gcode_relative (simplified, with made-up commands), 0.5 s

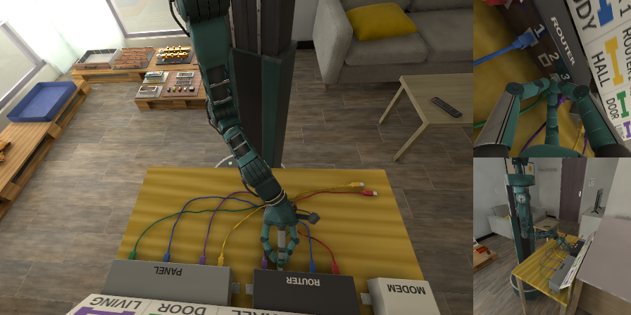R 336 353 44, 72 44 -53, 68 -60 42, 6, tips 0 -14 152, 3 1 150, -14 8 152. Base. Camera 454 368 684, -42 -39 -82, -57 82 -10

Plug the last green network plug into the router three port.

G91 G1 X2.9 Y3.4 Z1.4 A0.0 B0.0 C0.0 S0.0
M100 (thumb) 0.0 2.9 -1.9
M100 (index) -4.2 -2.2 -3.3
M100 (middle) 3.9 -2.9 -2.8
